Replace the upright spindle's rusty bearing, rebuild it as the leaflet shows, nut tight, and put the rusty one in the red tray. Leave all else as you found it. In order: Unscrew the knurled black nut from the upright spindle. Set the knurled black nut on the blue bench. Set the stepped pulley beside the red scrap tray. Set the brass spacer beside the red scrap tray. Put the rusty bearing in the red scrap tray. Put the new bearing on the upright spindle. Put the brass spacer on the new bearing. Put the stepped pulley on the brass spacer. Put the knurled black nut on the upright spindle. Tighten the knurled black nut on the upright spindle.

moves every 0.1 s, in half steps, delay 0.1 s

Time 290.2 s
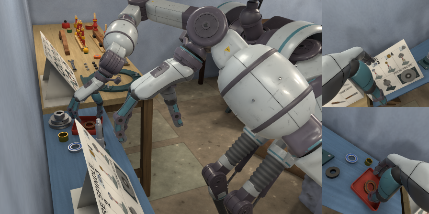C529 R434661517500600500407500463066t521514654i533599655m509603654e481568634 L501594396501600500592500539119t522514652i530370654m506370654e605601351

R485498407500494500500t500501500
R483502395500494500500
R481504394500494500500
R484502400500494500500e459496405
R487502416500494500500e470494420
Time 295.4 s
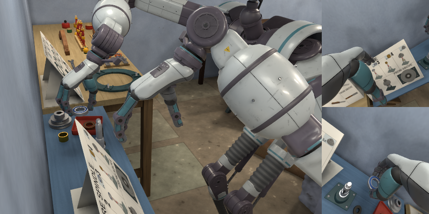C529 R441625471500600499411499455047t521524653i533591654m509591654e468547598 L501594396501600500592499539119t522514652i530370654m506370654e606601351

R577472448
R564496455
R543526470e493496458
R521556484
R507578496
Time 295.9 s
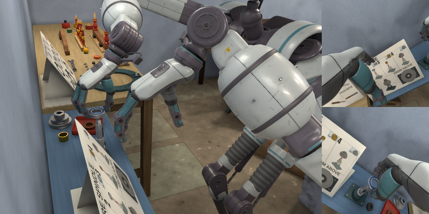C529 R456623460500600500411500454047t521524653i533591654m509591654e467541586 L501594395501600500592499539119t522514652i530370654m506370654e605601351

R500590500
R498582501
R500568500
R500552500e494524490
R500540500
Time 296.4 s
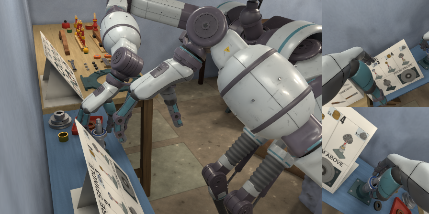C529 R457643460500600500411500454047t521524653i533591654m509591654e463552582 L501594395501600500592500539119t522514652i530370654m506370654e605601351

R500536500
R498538501t502525495m500488497
R498534501i499489498
R500526500
R500516500
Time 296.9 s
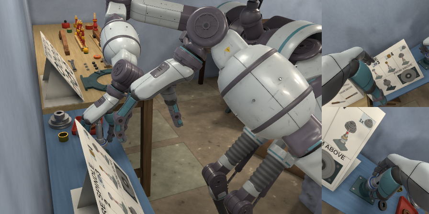C529 R457653460501600500411500454047t521524653i534591654m509591654e462557580 L501594395501600500592500539119t522514652i530370654m506370654e606601351

R500508500
hold
Rt502524495
hold
Rt501512498i499495499m500494498
R500500500t500501500i500500501m500499500
Rt500499500i500501500m500501500
hold
R500500500t500499500i500501500m500501500
Ri500501500m500501500
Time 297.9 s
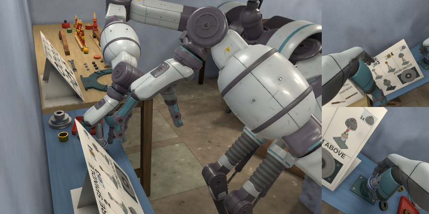C529 R457654460500600500411500454051t521522653i534593654m509593654e462559580 L501594395501600500592500539119t522514652i530370654m506370654e606601351

R500490500t500495500i500505500m500505500
R500472500t500493500i500507500m500508500
R500446500t500495500m500506500
R500422500i500502500m500502500e512448508
R500410500500504500500
R502406499501508502500
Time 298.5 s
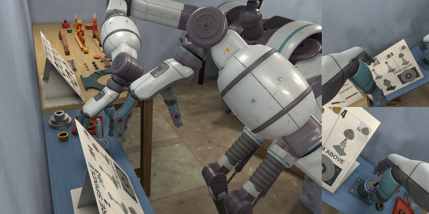C529 R457644460500600499411500454064t521516653i534600655m509601654e463553582 L501594395501600500592500539119t522514652i530370654m506370654e605601351

R498408501501516502500
R495414504502524499500
R482434513502528499500t500505500i500496500m500497500
R461464529502530499500t500506500i500495500m500495500e508476506
R439494546500530500500i500495500m500495500e506492522
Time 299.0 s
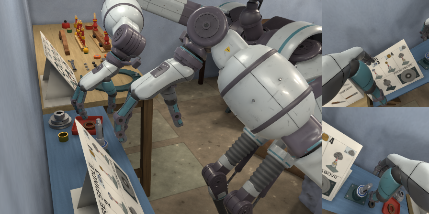C529 R455622461500600500405500469062t521516653i534598655m509599654e466541582 L501594395501600500592500539119t522514652i530370654m506370654e605602351

R421514559500530500500t500504500i500496500m500495500
R416536565500530500500t501508499i499496499m500497499
R419552563501530502500t500500499i500499500m500499500
R425566558501530502500t500502500i500498500m500498500
R433574554501530502500t500498501i500501501m500500501e492536509
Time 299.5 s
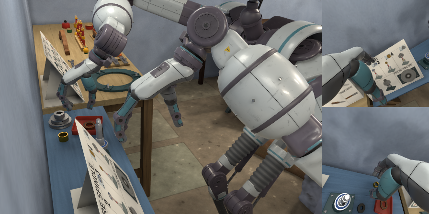C529 R436627476501600499400500496046t522525653i533592654m509593654e467544590 L501594396501600500592500539119t522514652i530370654m506370654e605601351

R434580552501530502500e491538502
R437580553501530502500i500501500e491540502
R440580550500530503500e492540499
R445582546500530503500
R457572533501526502500
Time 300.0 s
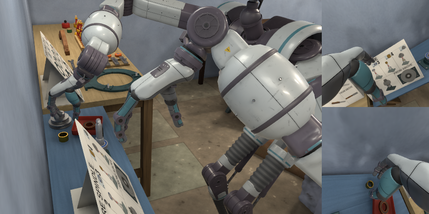C529 R419647490501600500403501524049t522523654i534592655m509593655e464555591 L501594395501600500592500539119t522514652i530370654m506370654e605601351

R476556518501520502500
R491534505500514503500
R498514501
hold
hold
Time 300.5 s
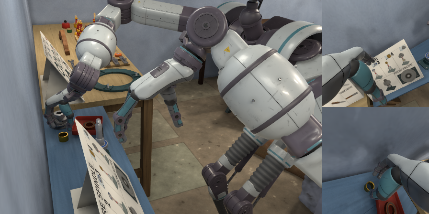C529 R413660494500600500408500539049t522523654i534592655m509593655e463562588 L501594395501600500592500539119t522514652i530370654m506370654e605601351

hold
R500516500
R499532498
R497542500
R497540500
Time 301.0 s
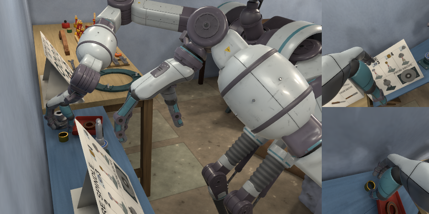C529 R413663495500600500408500539049t522523654i534592655m509593655e462564588 L501594395501600500592500539119t522514652i530370654m506370654e605601351

R498536501
R500526500500500500500t500503500i500498500m500498500
R501516502t500506500i500495500m500494500
Rt500509500i500492500m500491500
R500502500t500506500m500494500
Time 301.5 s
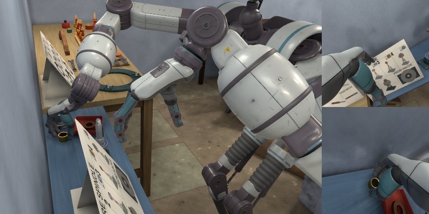C529 R413671495500600500408500539044t522526654i534590655m509591655e462568586 L501594395501600500592500539119t522514652i530370654m506370654e605601351

Rt500505500i500495500m500494500
Rt500500499i500498500m500499500
Rt501514496i499494498m500493497
Rt502528491i498488496m499487494
Rt504538487i498483495m499483493
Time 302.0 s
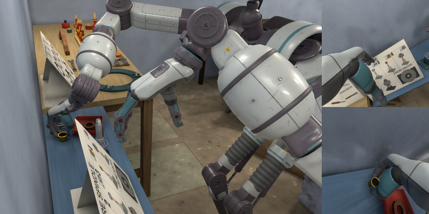C529 R413671495500600500408500539030t522533653i533583654m509583654e462568586 L501594395501600500592500539119t522514652i530370654m506370654e605601351

Ri498483495
Rm499483493
R500496500t503534487
R500482500t503532488i498484495
R502464499t502530489m500484494
R506438495t502528490i498485496m500485494e505460506
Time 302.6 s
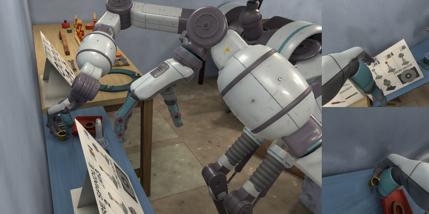C529 R413669495500600500408500539028t522535653i534583654m508583654e462568587 L501594395501600500592499539119t522514652i530370654m506370654e605601351

R513418491t502527491i498486496m500486495
R527404479500494500500
R542412469502486499500t502526491i498487496
R549414459502478499500t502526492i498487497
R555418454502472499500t502525492m500487495
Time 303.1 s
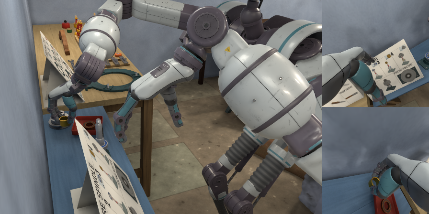C529 R419647489499600500406499533028t522535653i534583654m508583654e463557588 L501594395501600500592500539119t522514652i530370654m506370654e606601351

R560420453500470497500
R560420453500470497500e512450495
R560422450500470500500
R564428449500468500500t502524493i498488497
R569438445499468498500t502523493m500488496
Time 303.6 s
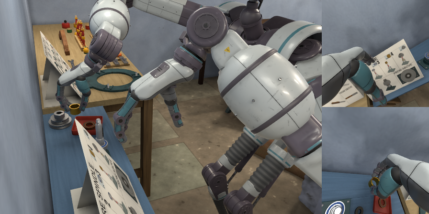C529 R435627477499600500400499506028t522534653i534583654m509583654e466545588 L501594396501600500592499539119t522514652i530370654m506370654e605601351

R575452442500470497500
R576468441500470497500i498489497
R572484445500470497500e502480472
R555510460499468498500e500496482
R534532475500470500500e495514494
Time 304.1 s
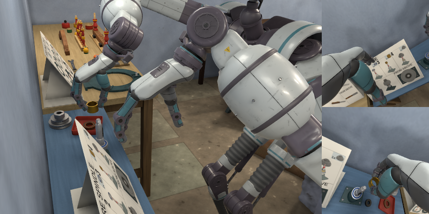C529 R454617462500600500402500478029t522534653i534583655m509583654e467538582 L501594395501600500592499539119t522514652i530370654m506370654e605601351

R515560490499476498500
R502578496499482498500
R497588500
R498584501
R500566500
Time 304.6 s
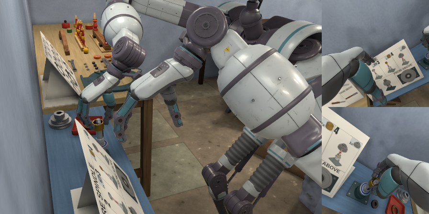C529 R457635460500600501407501462029t522534653i534583655m509583654e464547580 L501594396501600500592500539119t522514652i530370654m506370654e605601351

R500548500e493524495
R500538500e496514493
R500536500 Le502498499
R498530501
R497520500498500501500
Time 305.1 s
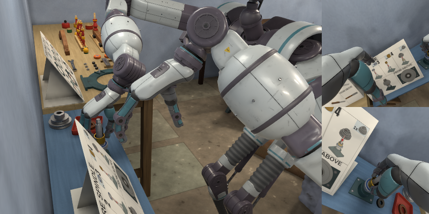C529 R457647460500600500407501463029t522534653i534583655m509583654e462554578 L501594395501600500592500539119t522514652i530370654m506370654e605602351

hold
hold
R498504501
hold
Rt502518496i499491498m499491497
R499502498t500506499i499497499m500497499
